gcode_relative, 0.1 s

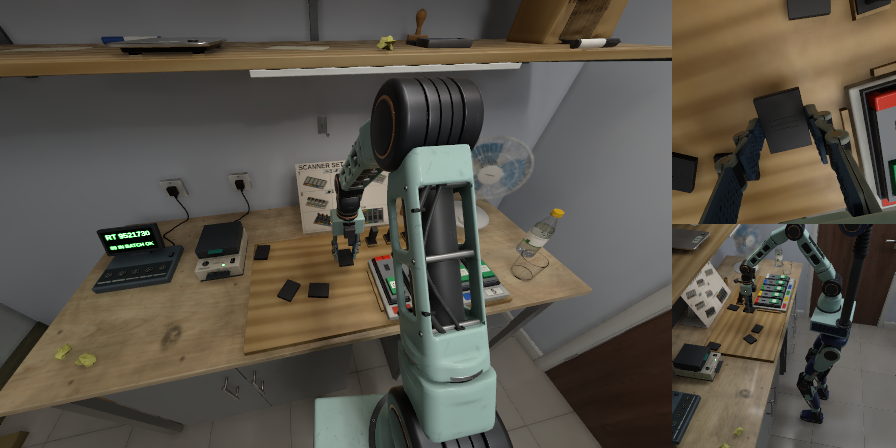R 513 70 105, 1 1 -100, 9 -100 -1, 49. Base. Camera 4 130 703, 74 -4 -67, -6 -100 0

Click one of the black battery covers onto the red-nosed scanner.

G91 G1 X-14.0 Y-19.2 Z3.5 A0.1 B0.0 C0.3 S37.8
